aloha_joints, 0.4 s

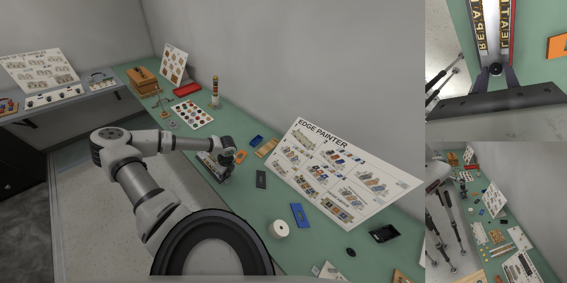R joints -52 94 112 128 101 70 55, 596 -56 40, 0 -1 -100, 75 -66 1, 33. Torso joints 677. Base. Head 0 49. Camera 248 0 686, 66 0 -75, 0 -100 0
[-0.916, 1.647, 1.956, 2.241, 1.757, 1.216, 0.952, 0.30, 0.677, 0.000, 0.000, 0.000, 0.000, 0.852]

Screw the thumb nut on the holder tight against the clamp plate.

[-0.945, 1.574, 1.910, 2.246, 1.792, 1.302, 0.002, 0.30, 0.675, 0.000, 0.000, 0.000, -0.001, 0.851]
